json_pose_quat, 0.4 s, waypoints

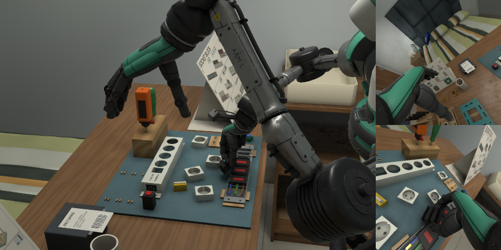R 421 -197 72, 5 15 -99, 42 -90 -11, 38, tips 15 20 124, 23 74 126, 7 73 125, -10 42 57, -22 41 51. L 496 299 462, 1 -1 -100, -100 0 -1, 96, tips 15 12 123, 21 -106 124, 4 -106 125, -13 -107 122, -28 -104 102. Base. Camera 287 948 775, 20 -87 -45, -98 -20 -3
{"right": {"position": [0.421, -0.197, 0.072], "rotation": [0.067, -0.974, -0.214, -0.041], "gripper": 0.038, "thumb": [0.015, 0.020, 0.124], "index": [0.023, 0.074, 0.126], "middle": [0.007, 0.073, 0.125], "ring": [-0.010, 0.042, 0.057], "little": [-0.022, 0.041, 0.051]}, "left": {"position": [0.496, 0.299, 0.462], "rotation": [0.000, -0.707, 0.707, -0.004], "gripper": 0.096, "thumb": [0.015, 0.012, 0.123], "index": [0.021, -0.106, 0.124], "middle": [0.004, -0.106, 0.125], "ring": [-0.013, -0.107, 0.122], "little": [-0.028, -0.104, 0.102]}, "base": [0.000, 0.000, 0.000]}

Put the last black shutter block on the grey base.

{"right": {"position": [0.435, -0.180, 0.072], "rotation": [0.025, -0.926, -0.372, 0.065], "gripper": 0.024, "thumb": [0.017, 0.048, 0.116], "index": [0.022, 0.058, 0.122], "middle": [0.005, 0.059, 0.121], "ring": [-0.011, 0.043, 0.056], "little": [-0.021, 0.041, 0.051]}, "left": {"rotation": [0.000, -0.708, 0.707, 0.000]}, "base": [0.000, 0.000, -0.001]}
